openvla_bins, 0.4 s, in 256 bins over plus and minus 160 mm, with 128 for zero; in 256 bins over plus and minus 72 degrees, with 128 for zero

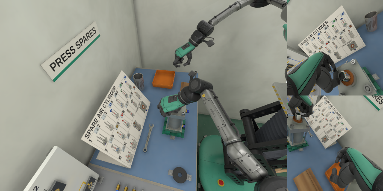R 221 -167 796, 10 67 73, -98 20 -4, 8, tips 17 30 106, 18 64 108, 6 44 74, -10 40 66, -21 39 60. L 117 80 648, 9 66 74, 98 7 -18, 4, tips 17 -33 106, 18 -59 107, 7 -44 73, -10 -40 66, -22 -39 59. Base. Camera 729, -10 -67 -74

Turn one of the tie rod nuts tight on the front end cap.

128 128 128 128 128 128 21 128 128 128 128 128 128 128 128 128 128 128 128 128 128 128 128 128 129 133 164 168 0 127 129 129 128 128 129 128 128 124 128 128 126 129 128 125 128 128 128
